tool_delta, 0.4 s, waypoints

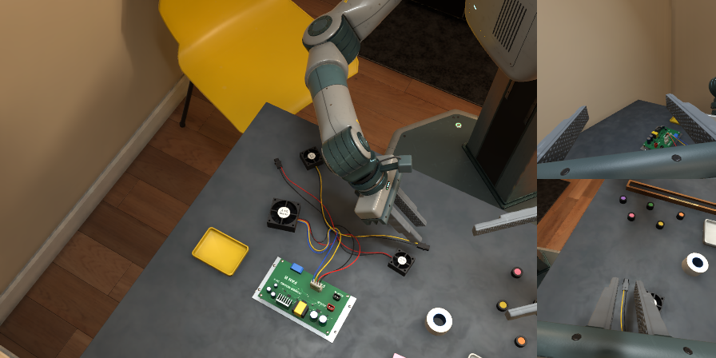R 246 1182 562, 58 79 -22, -36 0 -93, 26. L 312 943 377, -98 7 -21, -21 -4 98, 128. Camera 1248, -4 86 50, 100 4 0

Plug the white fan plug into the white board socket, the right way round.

R484502549501500499500 L500500500500500500500
